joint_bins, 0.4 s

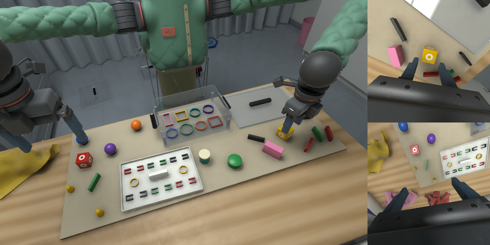R joints 117 54 -103 93 -74 98 -142, 800 -385 253, 0 0 -100, 0 100 0, 110. L joints 115 49 -116 106 103 -79 75, 765 259 76, -1 0 -100, -39 92 0, 52. Torso joints 443. Camera 1120 -127 587, -66 7 -74, 19 98 -8

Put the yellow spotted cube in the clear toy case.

128 128 128 128 128 128 128 255 122 128 127 129 122 133 130 120 128
